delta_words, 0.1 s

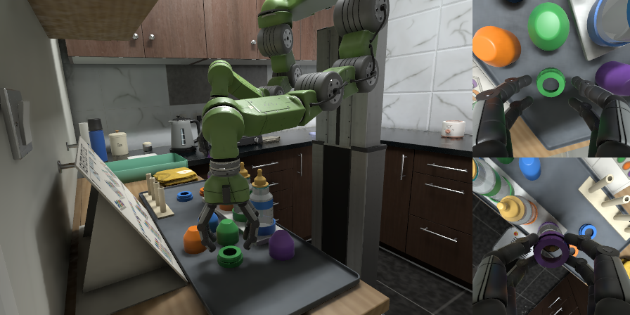R -75 182 877, -11 98 -15, -95 -6 31, 35, tips 19 -25 146, 18 26 146, -18 27 146, -18 -26 146. L -29 301 537, 0 100 0, 100 0 3, 57, tips 18 37 146, 18 -36 146, -18 -36 147, -18 36 147. Base. Camera 354, -1 22 98, 100 5 0

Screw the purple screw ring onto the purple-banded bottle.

R right 1 down 14 away 1 tipnear 3 tipleft 3 close 14t500520493i500471489m500469487r500530488 L right 0 open 1t500501500i500500500m500501500r500500500 B500500500
